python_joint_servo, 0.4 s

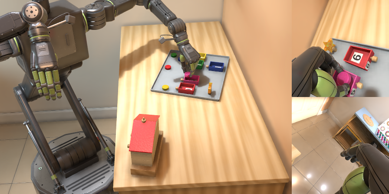R joints 124 38 -88 103 -96 102 -99, 472 -160 360, -1 0 -100, 94 -34 0, 96, tips 15 -12 123, 21 106 124, 4 106 125, -13 107 122, -28 104 102. L joints 88 107 -102 112 80 -40 9, 354 508 58, 0 0 -100, -100 -1 0, 13, tips 15 -27 124, 15 -66 125, 7 -44 64, -10 -42 56, -22 -41 51. Torso joints 326. Base. Camera 1395 -447 1000, -66 45 -61, 59 81 -4
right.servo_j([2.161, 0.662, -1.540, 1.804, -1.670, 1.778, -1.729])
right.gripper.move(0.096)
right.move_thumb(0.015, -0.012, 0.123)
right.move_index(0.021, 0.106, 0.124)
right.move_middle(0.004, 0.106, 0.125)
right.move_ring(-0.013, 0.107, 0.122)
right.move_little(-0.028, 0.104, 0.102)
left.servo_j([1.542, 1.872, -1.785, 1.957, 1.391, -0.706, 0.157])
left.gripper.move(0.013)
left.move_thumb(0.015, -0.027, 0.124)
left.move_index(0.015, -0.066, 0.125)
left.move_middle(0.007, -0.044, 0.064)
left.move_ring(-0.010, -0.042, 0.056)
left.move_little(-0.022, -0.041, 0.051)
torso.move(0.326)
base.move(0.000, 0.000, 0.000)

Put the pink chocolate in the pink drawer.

left.servo_j([1.535, 1.855, -1.782, 1.932, 1.292, -0.711, 0.316])
left.gripper.move(0.000)
left.move_thumb(0.016, -0.040, 0.121)
left.move_index(0.017, -0.053, 0.121)
left.move_middle(0.007, -0.045, 0.063)
left.move_ring(-0.011, -0.042, 0.056)
left.move_little(-0.021, -0.041, 0.051)
